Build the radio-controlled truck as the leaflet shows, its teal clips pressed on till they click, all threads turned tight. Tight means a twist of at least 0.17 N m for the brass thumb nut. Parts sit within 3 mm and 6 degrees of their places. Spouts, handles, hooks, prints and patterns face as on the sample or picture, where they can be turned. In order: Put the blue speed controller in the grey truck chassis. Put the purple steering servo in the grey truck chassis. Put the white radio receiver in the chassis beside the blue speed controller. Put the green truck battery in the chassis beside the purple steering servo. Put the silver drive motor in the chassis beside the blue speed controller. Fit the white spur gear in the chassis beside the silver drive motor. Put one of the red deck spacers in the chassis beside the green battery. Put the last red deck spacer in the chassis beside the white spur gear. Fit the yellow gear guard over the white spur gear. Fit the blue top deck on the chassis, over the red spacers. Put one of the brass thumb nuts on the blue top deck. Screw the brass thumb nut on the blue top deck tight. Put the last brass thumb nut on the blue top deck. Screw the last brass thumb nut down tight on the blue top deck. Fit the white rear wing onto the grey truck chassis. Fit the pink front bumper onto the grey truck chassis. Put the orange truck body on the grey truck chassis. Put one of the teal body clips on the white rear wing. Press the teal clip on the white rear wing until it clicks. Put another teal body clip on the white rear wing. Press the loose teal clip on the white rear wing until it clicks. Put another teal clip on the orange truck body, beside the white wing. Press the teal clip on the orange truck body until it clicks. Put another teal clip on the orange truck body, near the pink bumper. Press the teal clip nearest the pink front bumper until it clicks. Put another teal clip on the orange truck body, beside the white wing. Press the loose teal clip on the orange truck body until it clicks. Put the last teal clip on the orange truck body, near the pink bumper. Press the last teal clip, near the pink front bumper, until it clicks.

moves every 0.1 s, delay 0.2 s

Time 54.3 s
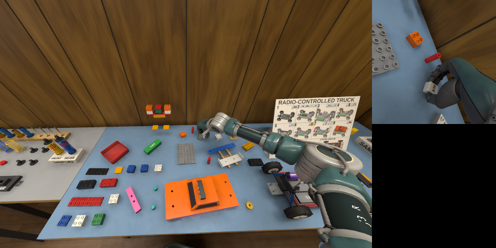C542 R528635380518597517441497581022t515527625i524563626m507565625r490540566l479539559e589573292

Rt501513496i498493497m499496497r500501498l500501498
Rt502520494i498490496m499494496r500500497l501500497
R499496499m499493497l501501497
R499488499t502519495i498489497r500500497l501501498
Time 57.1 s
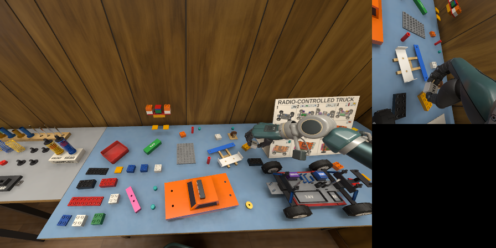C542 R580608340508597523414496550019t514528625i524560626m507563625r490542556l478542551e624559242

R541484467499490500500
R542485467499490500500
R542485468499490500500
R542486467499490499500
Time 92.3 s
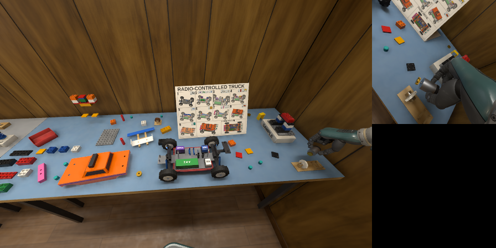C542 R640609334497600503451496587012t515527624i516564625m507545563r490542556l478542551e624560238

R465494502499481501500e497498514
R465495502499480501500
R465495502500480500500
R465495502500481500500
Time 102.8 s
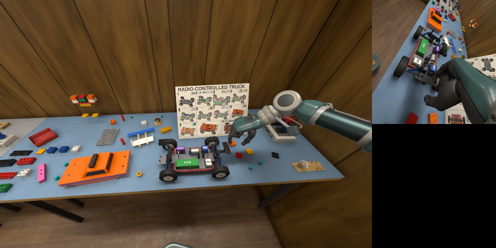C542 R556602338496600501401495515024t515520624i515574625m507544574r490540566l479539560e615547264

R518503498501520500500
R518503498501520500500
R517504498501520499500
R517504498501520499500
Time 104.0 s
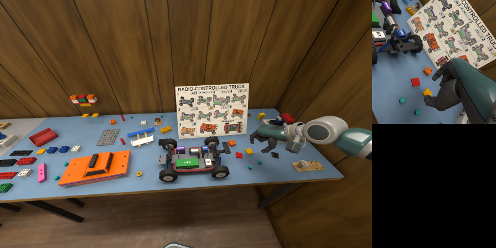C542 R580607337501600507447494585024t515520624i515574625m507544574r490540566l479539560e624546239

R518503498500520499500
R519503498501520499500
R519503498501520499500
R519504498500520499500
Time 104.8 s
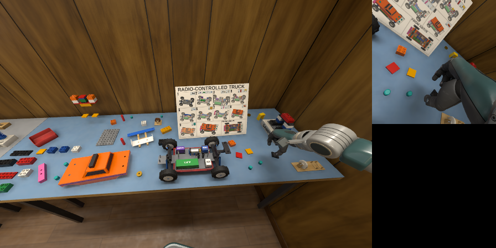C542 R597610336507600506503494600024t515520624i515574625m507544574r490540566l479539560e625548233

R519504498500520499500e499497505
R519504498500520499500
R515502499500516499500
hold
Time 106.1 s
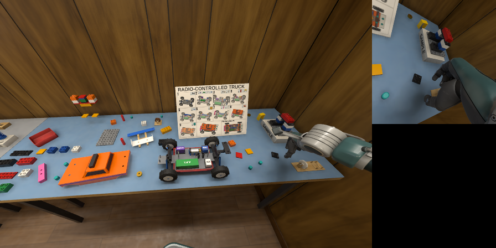C542 R615614334511599500557493582024t515520624i515574625m507544574r490540566l479539560e624548237

R519503497500520499500
R519503497499520499500e497496513
R520503497499520499500
R520503498499520498500
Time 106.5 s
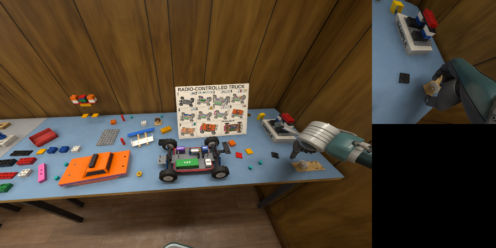C542 R623615333511599496578493562024t515520624i515574625m507544574r490540566l479539560e624548241

R519504497499520499500
R519504497499520499500
R519506496499520499500
R519508496499520499500
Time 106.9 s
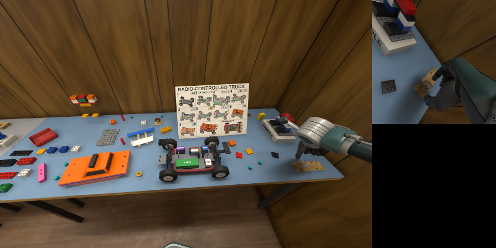C542 R632617332510599492592493538024t515520624i515574625m507544574r490540566l479539560e622547247

R517511497499517499500
R512513498500513499500e495503515
R507512498500508499500
hold
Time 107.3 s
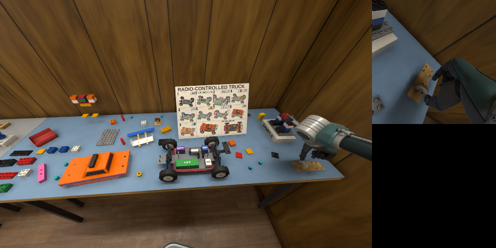C542 R640621331509599488599493512024t515520624i515574625m507544574r490540566l479539560e620548253

hold
hold
R498505499t500503500i500498500
R498511498500500501500t500505500i500495500
R498513498t500505500
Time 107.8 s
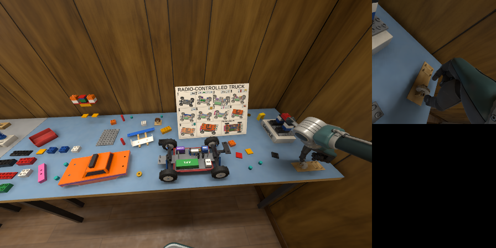C542 R641624331509599487599492507024t515520624i515574625m507544574r490540566l479539560e619549256

R499510498t500505500i500495500
R498506499t500501500i500499500
Rt500507498i501493498m500500499r500500499l500500499
Rt500501500i500499500m499500500r499500500l500501500
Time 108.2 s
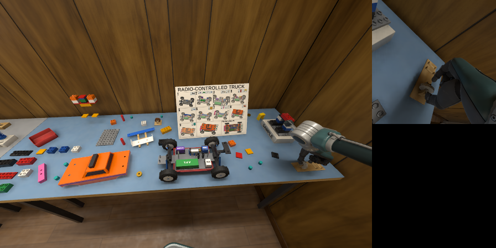C542 R641628330508599487600493507016t516525624i515569625m507544574r490540566l479539560e619551257

R499499499t500507499i501493499m500500499r500500499l500500499
Rt500511497i501489497m500500497r500500497l500500497
Rt499500500i499500500m500500501r500500501l500499500
R500499499t500495501i499505501r500500501l500500501
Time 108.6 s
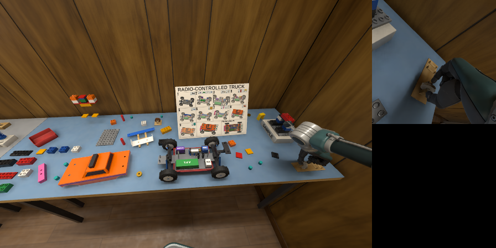C542 R641629330508599487599493507010t516529624i516565625m506544574r490540566l479539559e619551257

Ri499508502
Rt500496501
hold
hold
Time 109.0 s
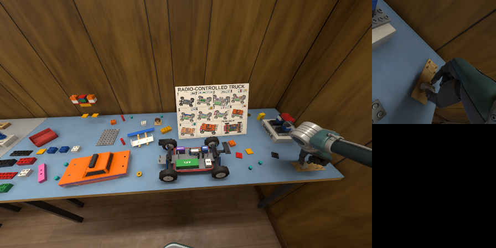C542 R641629330508599487599493507010t515530624i515564625m506544574r490540566l478539559e619551257

Rt500506500i500497500
Rt500505500
Rt500505500
Rt500504500i500497500
Rt500504500i500497500
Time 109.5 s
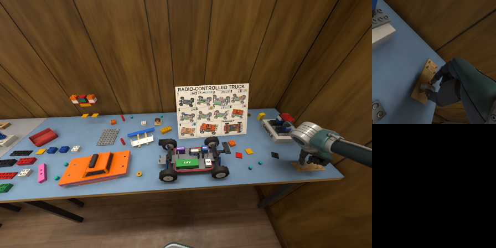C542 R641629330508599487599493507006t515532624i516563625m506544574r490540566l478539559e619551257

Rt500504500i500497500
Rt500504500i500496500
Rt499504500
Rt500504500i501496500
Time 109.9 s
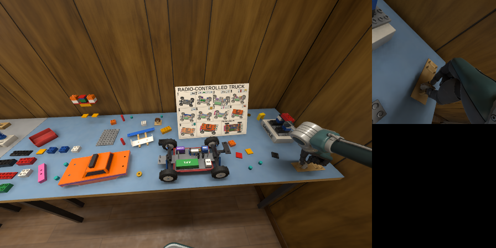C542 R641629330508599487599493507000t515537624i516560625m506544574r490540566l478539559e619551257

Rt500505500i501496500
Rt500502499i500499499
R499500499t501506498i501495498m500500498r500500499l501500499
Rt501508497i501492497m500500497r500500497l501500497
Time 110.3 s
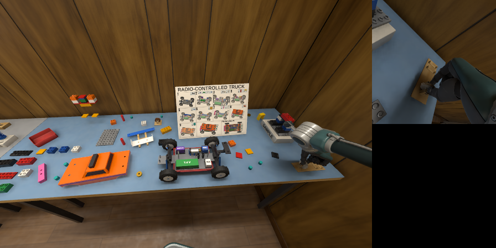C542 R641629330508599487599493507000t515540625i516558626m506544574r490540566l478539559e619551257

Rm500500497
R499495499m500500497r500500497l501500497
R499488499t501508497m500500497r500500497l501500498
R499482499m500500497l500500498
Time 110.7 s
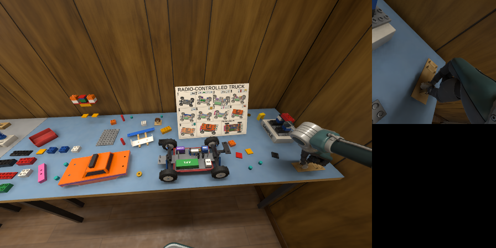C542 R641629330508599487599493507000t515540624i516557625m506544572r490540563l479539557e619551257

R498481499m500500497r500500497l500500498
R499485500
R499492500m500500497r500501497l500501498
hold
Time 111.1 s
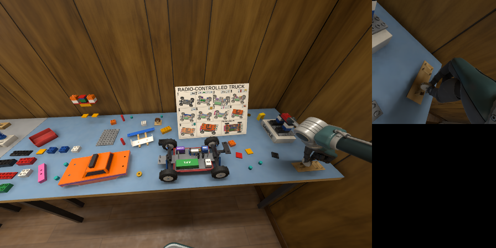C542 R641623330508599487599493507000t515540624i516557625m506544568r490540560l479539554e620549255

Rm500500497r500501498l500501498
hold
R499494499m500501497r499501499l500501499
R499486500
R498474504502500500500e500491497
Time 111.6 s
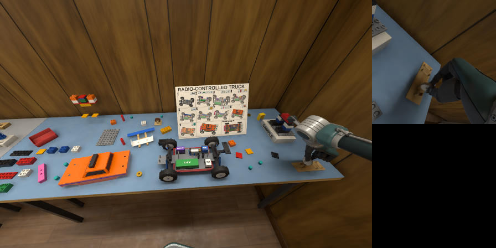C542 R641622330508599487599493507000t515540624i516557625m506544564r490541557l479540551e620549255

R497464510504500502500r500501499l500501500e499488499
R496458515506501503500e498486500
R496458518507501504500e497487503
R496465518507501503500
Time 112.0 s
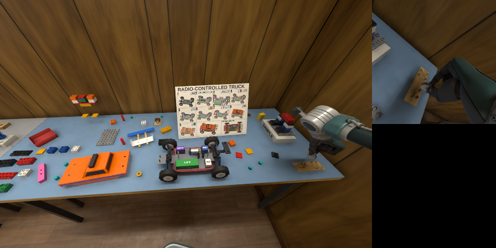C542 R640610333506599491600495507000t515540624i516557625m506545563r490542556l478542551e620545254

R496475515506500503500
R496485509
R498493503502500501500
hold
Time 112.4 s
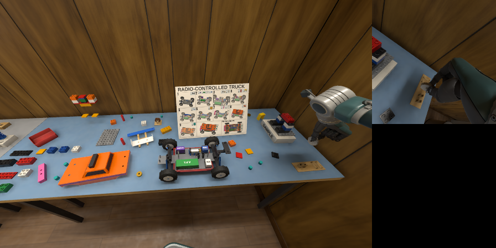C542 R639597340501600500600499506000t515540624i516557625m506545563r490542556l478542551e619541255

R499499499
hold
hold
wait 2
R498499499
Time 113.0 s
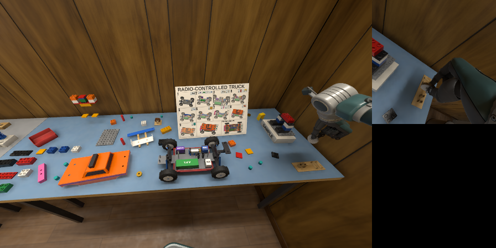C542 R639597341500600501600500506000t515540624i516557625m506545563r490542556l478542551e618541255

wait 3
B500503500
B500509500
R498499499 B500519501
B500529501
B499539501
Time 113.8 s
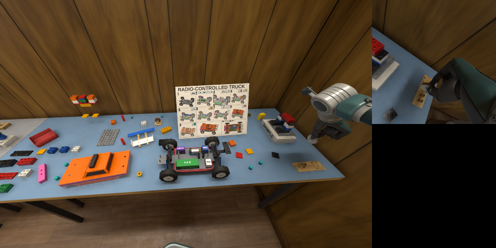C542 R638597341500600501600500506000t515540624i516557625m506545563r490542556l478542551e618541255

B499548501
B499555501
B500561501
B500565502
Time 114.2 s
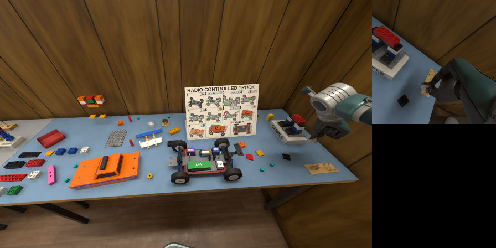C542 R638597341500600501600500506000t515540624i516557625m506545563r490542556l478542551e618541255

B499569502
B499571502
B499572501
B499571501
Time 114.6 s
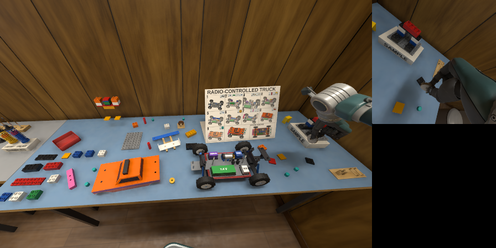C542 R638597341500600501600500506000t515540624i516557625m506545563r490542556l478542551e618541255

B499568502
B500564502
B500559502
B499553501
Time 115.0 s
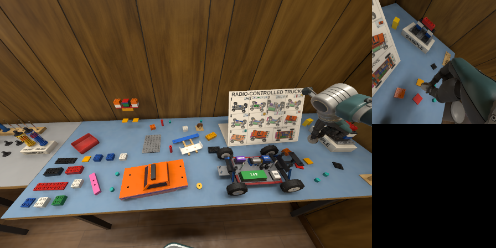C542 R639597341500600501600500506000t515540624i516557625m506545563r490542556l478542551e619541255

B499546501
B499537501
B500528500
B500517500
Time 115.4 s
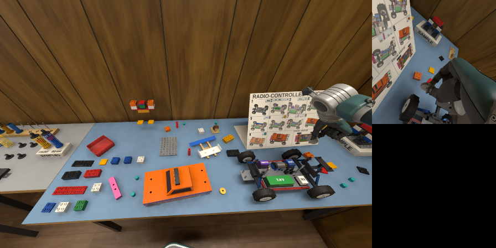C542 R639597341500600501600500506000t515540624i516557625m506545563r490542556l478542551e619541255

B500508500
hold
hold
hold
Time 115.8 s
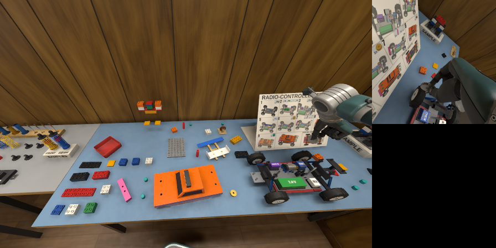C542 R639597341500600501600500506000t515540624i516557625m506545563r490542556l478542551e619541255

hold
hold
hold
hold
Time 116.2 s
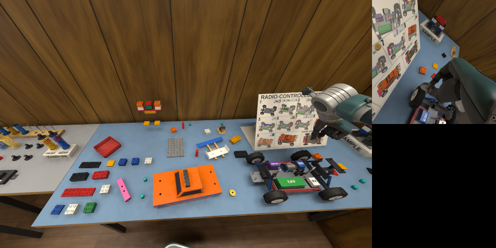C542 R639597341500600501600500506000t515540624i516557625m506545563r490542556l478542551e618541255

hold
R491500498
R483502496
R473504492499501499500
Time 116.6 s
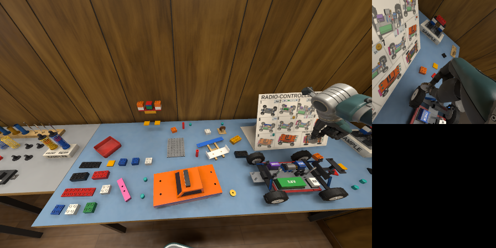C542 R638597341500600501600500506000t515540624i516557625m506545563r490542556l478542551e618541255

R468505486498502499500
R467507476497502498500
R472510465495502498500e505502487
R482513458493502497500e506504484
